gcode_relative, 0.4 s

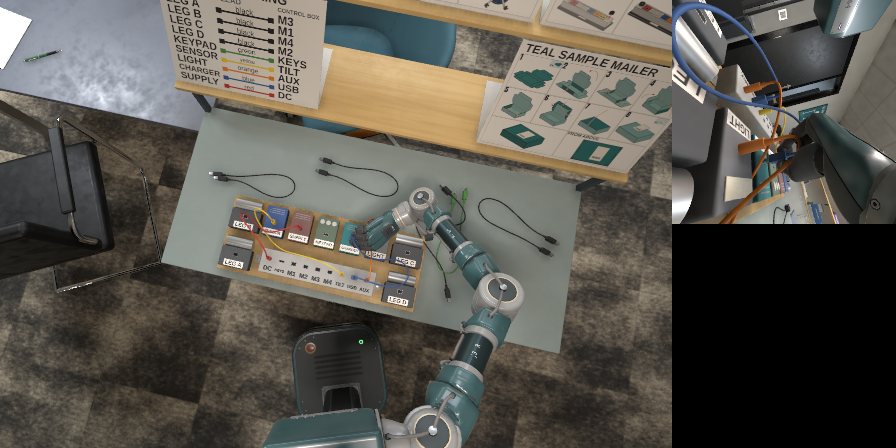R 488 -105 947, 14 73 -67, -72 54 44, 0, tips 9 38 124, 18 58 126, 6 45 62, -10 43 56, -22 42 51. Base. Camera 338 -41 2155, 16 -1 -99, -12 -99 -1

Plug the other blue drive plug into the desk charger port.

G91 G1 X0.5 Y0.7 Z-5.0 A0.2 B0.0 C0.0 S0.0
M100 (thumb) 0.6 1.7 -0.7
M100 (index) -0.2 -2.0 -0.8
